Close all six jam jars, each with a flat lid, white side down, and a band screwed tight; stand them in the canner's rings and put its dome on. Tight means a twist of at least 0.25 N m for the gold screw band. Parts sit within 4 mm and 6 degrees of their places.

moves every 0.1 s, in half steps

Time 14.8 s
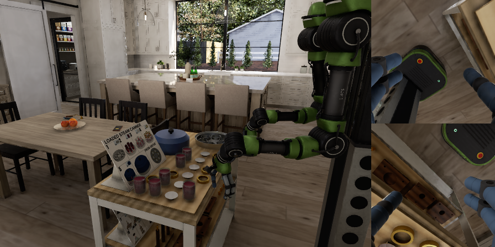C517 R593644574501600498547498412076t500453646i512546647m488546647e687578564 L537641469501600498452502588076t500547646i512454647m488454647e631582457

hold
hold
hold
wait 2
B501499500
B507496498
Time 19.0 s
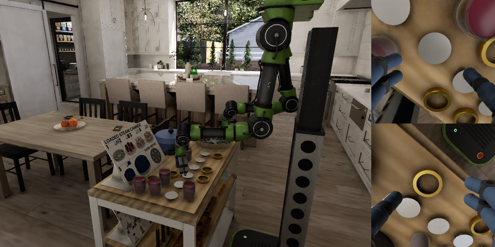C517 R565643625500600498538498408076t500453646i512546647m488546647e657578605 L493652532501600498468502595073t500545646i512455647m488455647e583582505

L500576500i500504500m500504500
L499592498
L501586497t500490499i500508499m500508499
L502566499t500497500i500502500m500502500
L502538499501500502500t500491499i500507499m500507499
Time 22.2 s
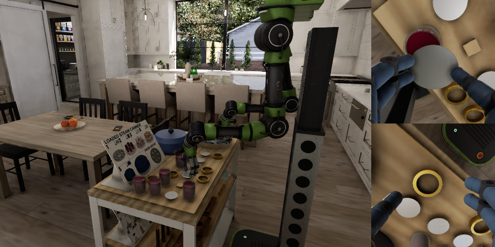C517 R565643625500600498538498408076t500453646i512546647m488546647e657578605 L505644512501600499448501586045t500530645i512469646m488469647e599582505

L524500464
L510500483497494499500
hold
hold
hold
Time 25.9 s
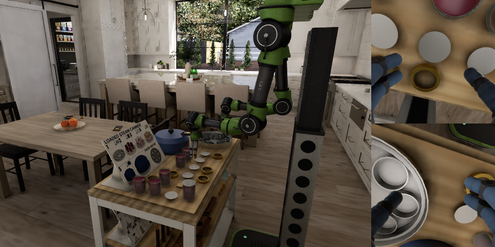C517 R569643653500600498501498400076t500453646i512546647m488546647e646581598 L514650582500600498520502598077t500548646i512454647m488454647e578582512

L497522499t500496500i500505500m500505500
L496546500502500499500
L496576500i500505500
L498592501503500501500t500500499i500501500m500501500
L500588500503500501500t500496500i500503500m500503500
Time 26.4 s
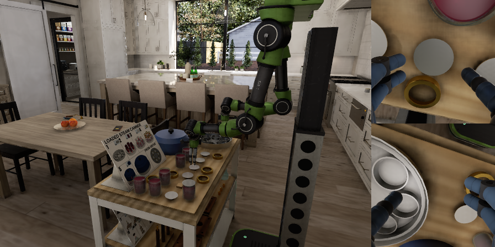C517 R569643653500600498501498400076t500453646i512546647m488546647e646581598 L513663582500600499520501598069t500544646i512459647m488459647e575581514

L502570499t500497500i500501500m500501500
L501538497t500496500i500503500m500503500
L503516497t500499500i500501500m500501500
Li500499500
Li500499500
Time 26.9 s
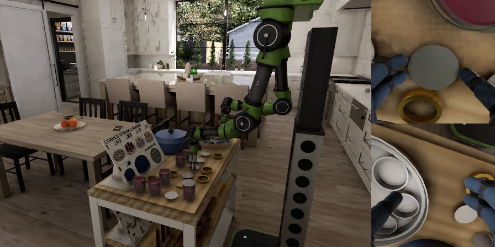C517 R569643653500600498501498400076t500453646i512546647m488546647e646581598 L513670582500600499520501598064t500541646i512460647m488460647e572580516

hold
Lt500496500i500504500m500504500
Lt500488500i500512500m500512500
Lt500488500m500512500
Lt500488500i500512500m500512500
Lt500497499i500502499m500503499
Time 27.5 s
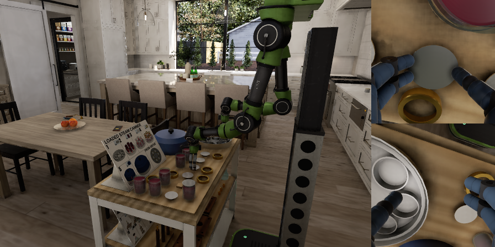C517 R569643653500600498501498400076t500453646i512546647m488546647e646581598 L513670582500600499520501598044t500531646i512470647m488469647e572580516

Lt500495499i500504499m500504499
Lt500491497i500507498m500507498
L502502499t500490497m500508498
hold
L502498499
L502494499
hold
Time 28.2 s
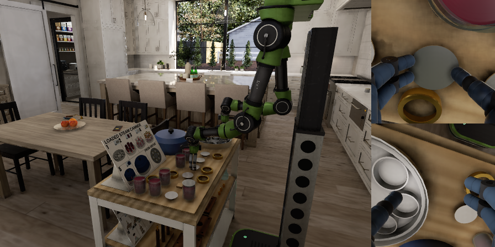C517 R569643653500600498501498400076t500453646i512546647m488546647e646581598 L513670582500600499520501598044t500531645i512470646m488469647e572580516

L502492499
L501472497
L498448494
L488422486500494500500
L480412476500490500500
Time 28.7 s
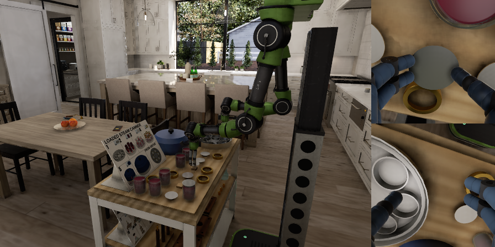C517 R569643653500600498501498400076t500453646i512546647m488546647e646581598 L513664582500600499520501598044t500531645i512470646m488469647e575581514

L465414460498484501500
L451426447498478501500
L439442434498474501500
L432456428499472498500
L429470425499472498500
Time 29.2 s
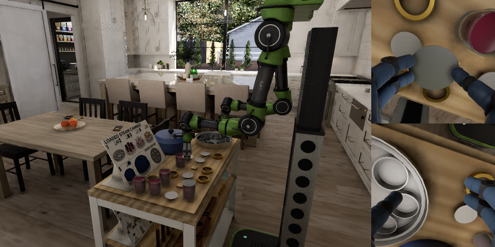C517 R569643653500600498501498400076t500453646i512546647m488546647e646581598 L501647570500600499503501600044t500531645i512470646m488469647e576581511

L428478423498470501500
L427486421498470501500
L427490421498472501500
L425494420498472501500
L426496422498474501500
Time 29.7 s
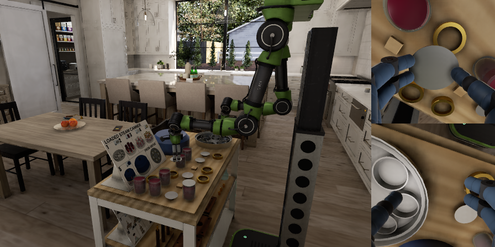C517 R569643653500600498501498400076t500453646i512546647m488546647e646581598 L484644553501600499481501598044t500531645i512470646m488469647e569581510

L436498431498476501500
L450498445498482501500
L471500466
hold
hold
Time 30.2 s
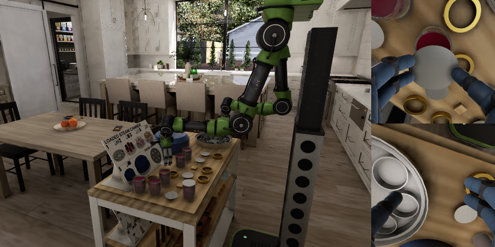C517 R569643653500600498501498400076t500453646i512546647m488546647e646581598 L474644543501600498469502595044t500531645i512470646m488469647e563579509

hold
hold
L491522495501498502500
L483544490503498501500
L483552490
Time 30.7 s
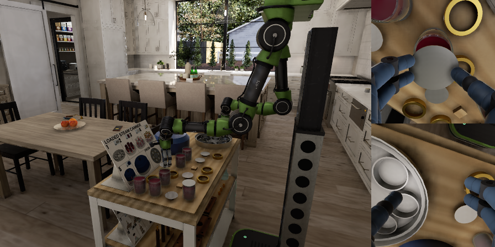C517 R569643653500600498501498400076t500453646i512546647m488546647e646581598 L473647542500600498468502595044t500531645i512470646m488469647e562579509

L491544493503500501500
L499528498
hold
hold
hold
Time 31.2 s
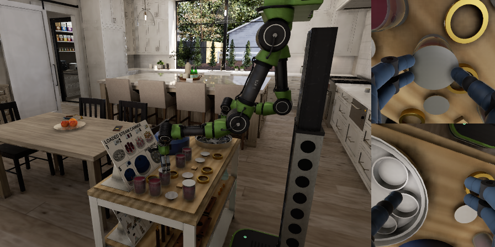C517 R569643653500600498501498400076t500453646i512546647m488546647e646581598 L471653541500600500468501595044t500531645i512470646m488469647e560578509

hold
hold
Lt500496499i500502499m500503499
L502498499t500508500i500492500m500493500
L502496499t500516501i500485500m500486500
Lt500518501i500484500m500484500
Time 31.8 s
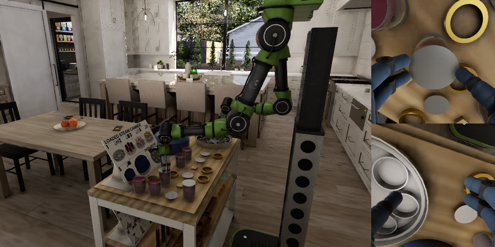C517 R569643653500600498501498400076t500453646i512546647m488546647e646581598 L471653541500600500468500595062t500540645i512461647m488461647e560578509

L502498499i500489500m500489500
Lt500505500m500495500
Lt500501500i500499500m500499500
R499500496500498500500 L502496499t500499500
R484502481500492500500 L502486499
R463504461500484500500 L503474497
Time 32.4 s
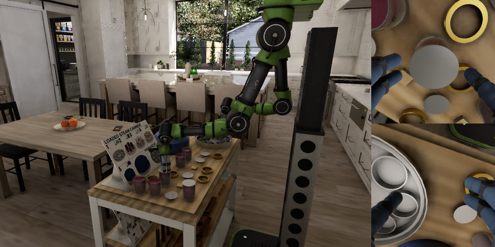C517 R568644652500600498503498400076t500453646i512546647m488546647e646581598 L471652541500600500468500595077t500547646i512454646m488454647e560578509

R436508433501474502500 L508458482500498500500
R417510412501466502500 L516452464500494500500
R407512397500464500500 L523462435500490500500
R401510393500464500500 L531476412498488501500
R400512389498466501500 L538490396497484499500
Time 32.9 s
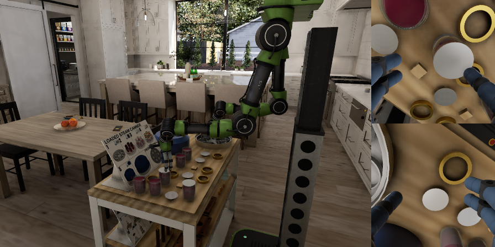C517 R550646634501600499526499403076t500453646i512546647m488546647e639582605 L474644531500600499464500593076t500547646i512454646m488454647e567580506

R398512392498468501500 L539498394497484499500
R401512393498472501500 L537508399499484498500
R405510398498476501500 L534516409499486498500
R421508415498482501500 L526524431497490499500
R442506435498488501500 L517526457497494499500
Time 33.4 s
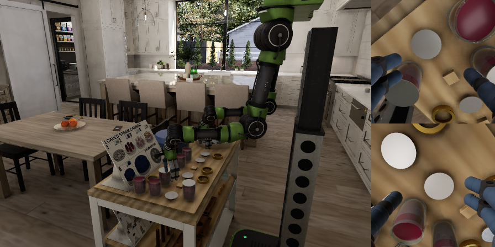C517 R529649612502600499545499411076t500453646i512546647m488546647e621582605 L482647510501600499453501588076t500547646i512454646m488454647e575582503

R468502463 L511520478
R487500484
hold
R503498501499500503500
hold
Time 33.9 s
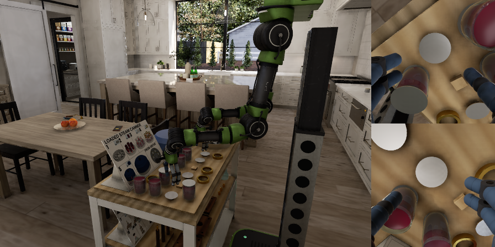C517 R524649607502600499547498412076t500453646i512546647m488546647e617582604 L483649507501600498452502588076t500547646i512454646m488454647e576582503

hold
hold
hold
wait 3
R504522500t500504500i500495500m500495500 L503520501501500502500t500496500i500505500m500505500
R503548501 L501546502
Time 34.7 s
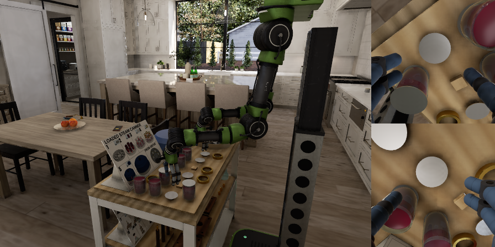C517 R524649607501600499547498412076t500453646i512546647m488546647e617582604 L483649507501600498452502588076t500547646i512454646m488454647e576582503

R503578501503500501500 L501578502t500495500i500505500m500505500
R501594502t500500499i500499500m500499500 L500594500501500502500t500498500i500501500m500501500
R503590501t500506499i500495499m500495499 L502590499t500494500i500504500m500504500
R503572501t500503500i500498500m500498500 L502570499t500498500i500502500m500502500
R503540501t500506500i500495500m500495500 L503540501t500494499i500505500m500505500
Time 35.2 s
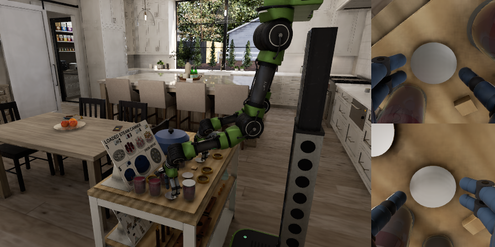C517 R524668607501600500547499412063t500459645i512539646m488539646e612581604 L482668507500600499452501588063t500540646i512460646m488460647e571581502

R504516500t500500501i500501500m500501500 Lt500501500i500499500m500499500
Rt500499500i500501500m500501500 Li500499500m500499500
hold
hold
hold
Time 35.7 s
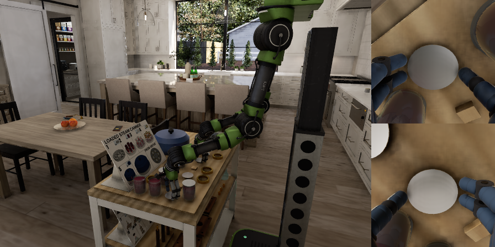C517 R524670607500600500547500412063t500459645i512540647m488540647e611581603 L482671507500600499452501588064t500541646i512460646m488460647e570581502

hold
hold
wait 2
Rt500508500i500492500m500492500 L503498501t500492500i500508500m500508500
Rt500512500i500488500m500488500 Lt500488500i500512500m500512500
Rt500512500i500488500m500488500 Lt500488500i500512500m500512500
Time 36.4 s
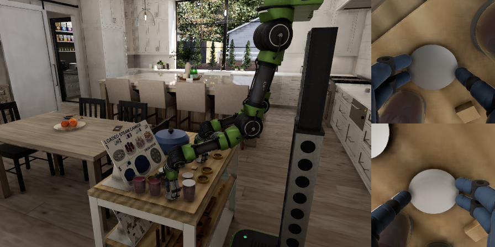C517 R524670607500600500547500412050t500466646i512533647m488534647e611581603 L482670507500600499452501588051t500534646i512467647m488466647e570581502

Rt500499500m500501500 Lt500499500i500504500m500501500
Rt500504499i500497499m500497499 Lt500496498i500503499m500503499
Rt500507498i500495499m500495499 Lt500494498i500504499m500505499
Rt500511497i500493498m500491498 L501502502t500491498i500507499m500508499
Lt500490498m500508499
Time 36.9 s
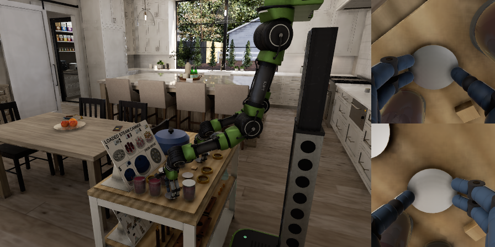C517 R524670607500600500547500412045t500468645i512530647m488531646e611581603 L482670507500600499452501588045t500531645i512469646m488468646e570581502

L503500501t500490498i500508499m500509499
R502498499 L503496501t500489498i500509498m500510498
R502496499 Li500510498
hold
R503482501 L502482499
R503456501 L502460499
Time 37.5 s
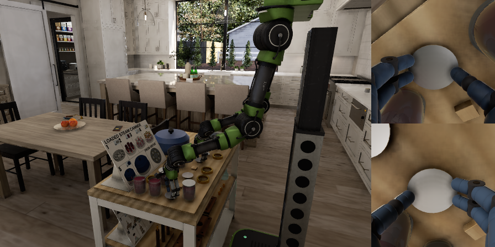C517 R524669607500600500547500412045t500469645i512530646m488531646e612581604 L482669507500600499452501588045t500530645i512469647m488468647e570581502

R497428503 L499434503
R489406504498502501500 L494412507500502500500
R472400511497504499500 L484404513
R455404516497506499500 L467406520499506498500
R432424523499508498500 L447420530499508498500
